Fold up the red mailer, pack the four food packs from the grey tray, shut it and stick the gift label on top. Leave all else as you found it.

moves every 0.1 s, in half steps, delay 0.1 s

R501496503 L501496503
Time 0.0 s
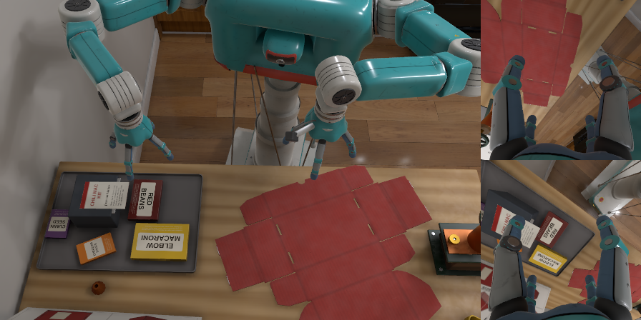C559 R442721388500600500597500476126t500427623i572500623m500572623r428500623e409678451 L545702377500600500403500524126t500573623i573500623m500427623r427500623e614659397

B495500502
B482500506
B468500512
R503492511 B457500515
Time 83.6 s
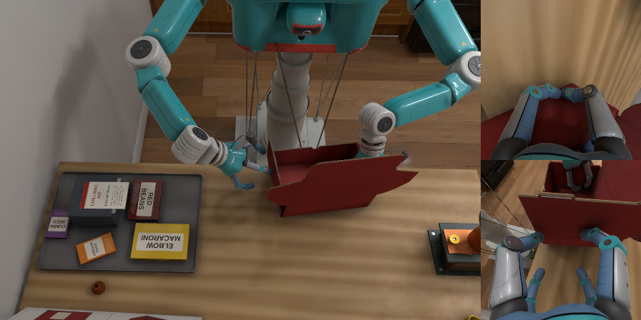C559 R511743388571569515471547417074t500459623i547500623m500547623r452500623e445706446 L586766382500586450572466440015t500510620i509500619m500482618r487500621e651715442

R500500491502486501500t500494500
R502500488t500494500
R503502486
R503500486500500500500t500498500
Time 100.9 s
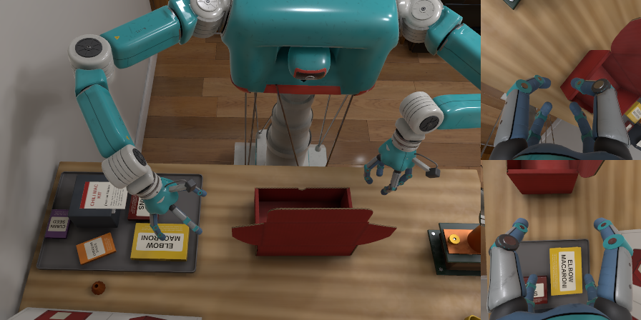C559 R464738349547588494434531431126t500430623i569500623m500569623r430500623e419686422 L591735376482596481480477405045t500529623i529500623m500471623r471500623e669695409

R477552483506498494500t500501500e518528476 L542494523509552500500
R491534495t500501500 L523496515506532501500e522492522
R498510499
L501498503
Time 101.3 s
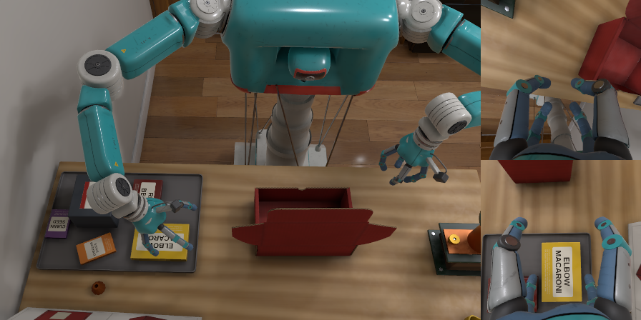C559 R461746347550587497435534432126t500431623i570500623m500570623r430500623e422690419 L597734379478597491457481412045t500529623i529500623m500471623r471500623e674693414

hold
hold
hold
hold
R500494504 L500496504
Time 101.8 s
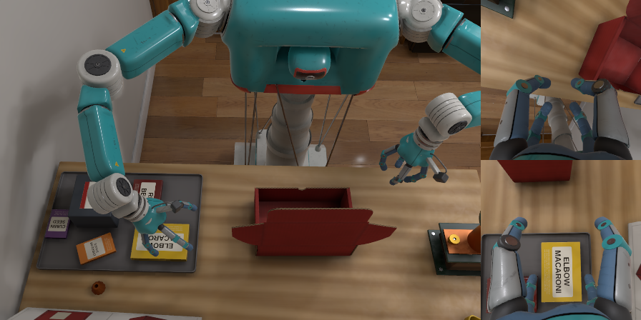C559 R461746347549587497435534432126t500431623i570500623m500570623r430500623e422690419 L597734379478597491457482412045t500529623i529500623m500471623r471500623e674694414

R500492504
hold
L499496502
hold
hold
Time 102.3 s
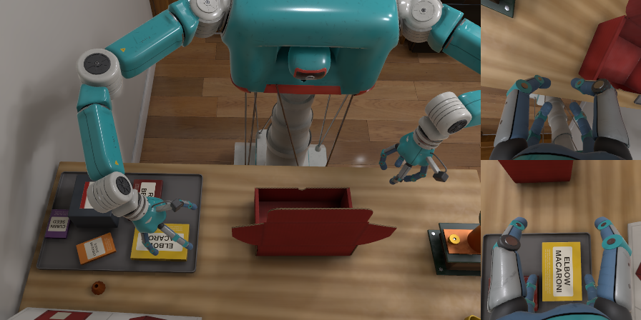C559 R461745347549587497435534432126t500431623i570500623m500570623r430500623e421690420 L597734380478597491457482412045t500529623i529500623m500471623r471500623e674693414

R499498502t500494498i506500498m500506498r494500498
Rt500481491i519500491m500519491r481500491
Rt500471482i529500482m500529482r471500482
Rt500472478i529500478m500529478r471500478
Rt500482484
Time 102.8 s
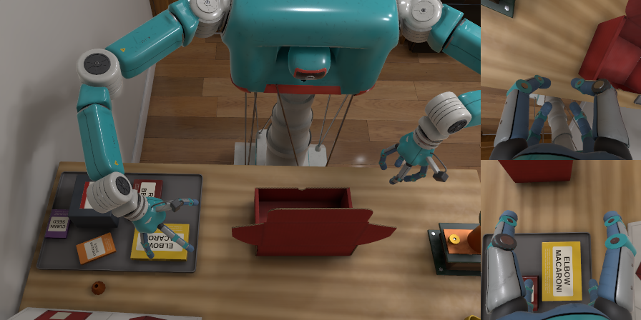C559 R461745347549587497435534432126t500404608i596500609m500596609r404500609e421690420 L597734380478597491457482412045t500529623i529500623m500471623r471500623e674693414

Rt500491491i510500490
hold
Rm500502497
Rt500501501i496500504m500497503r501500501
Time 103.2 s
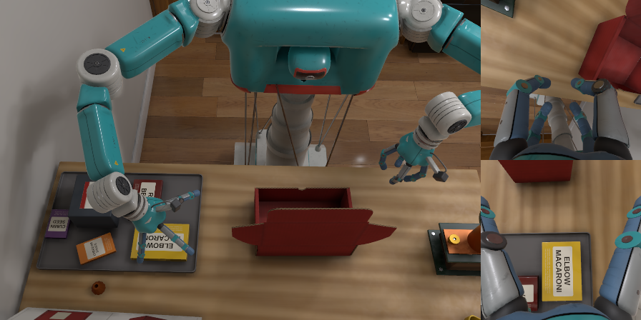C559 R461745347549587497435534432126t500397601i604500601m500603601r398500602e421690420 L597734380478597491457482412045t500529623i529500623m500471623r471500623e674693414

R502500501t500512510i488500511m500489510r509500508
R502504501t500512509i489500509m500491507r509500507
R502508501t500507504i495500503m500495503r506500504
R503512502t500497495i500500498
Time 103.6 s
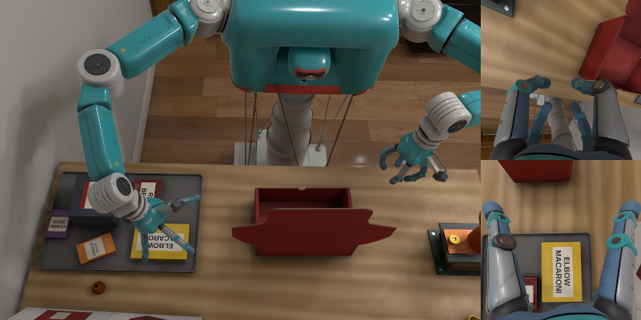C559 R461746347549587497435534432126t500412615i591500613m500592612r407500612e422690419 L597734380478597491457482412045t500529623i529500623m500471623r471500623e674693414

R506518501t500497495m500502497r498500497
R506522501500502500500t500505503i513500486m500514486r486500486
R503522502t500505504
R502522501t500499500i503500498m500512489r489500489
